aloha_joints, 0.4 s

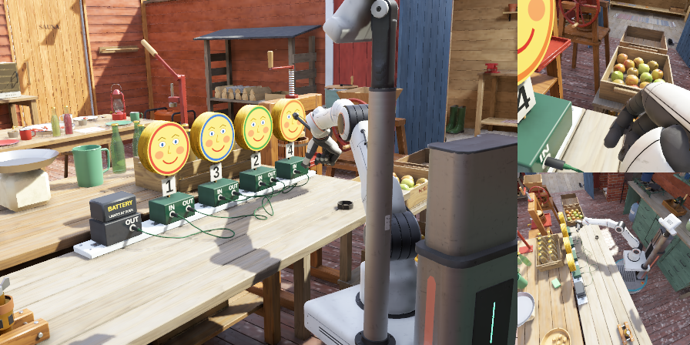R joints 21 41 62 -35 42 66, 860 -325 86, 45 14 -88, 29 -96 0, 21, tips 24 37 155, 24 96 157, 9 61 105, -14 57 92, -30 56 81. Torso joints 353. Base. Camera -825 866 609, 84 -47 -26, -50 -87 -3
[0.365, 0.713, 1.091, -0.611, 0.725, 1.143, 0.15, 0.024, 0.037, 0.155, 0.024, 0.096, 0.157, 0.009, 0.061, 0.105, -0.014, 0.057, 0.092, -0.030, 0.056, 0.081, 0.353, 0.000, 0.000, 0.000]

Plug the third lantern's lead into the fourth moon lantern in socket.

[0.438, 0.523, 1.292, -0.526, 0.690, 1.037, 0.15, 0.024, 0.037, 0.155, 0.024, 0.097, 0.156, 0.008, 0.061, 0.105, -0.014, 0.057, 0.094, -0.030, 0.056, 0.083, 0.353, 0.000, 0.000, 0.000]
